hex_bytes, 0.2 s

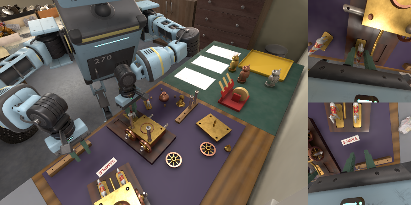R -263 516 281, 11 99 -6, -72 4 -70, 29. L -125 576 524, -1 100 0, -65 -1 -76, 26. Base. Camera 1399, -2 70 71, 100 3 0

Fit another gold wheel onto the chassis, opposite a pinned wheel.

800800800800800800BD980180179A800800800C2E800800800
